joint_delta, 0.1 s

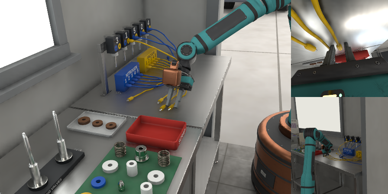R joints -47 16 102 44 40 -73, 549 663 816, -1 64 -77, -100 -2 0, 27. Camera 89 1572 1349, 49 -76 -44, -85 -52 -6

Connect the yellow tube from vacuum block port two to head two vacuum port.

R500500500500500500473
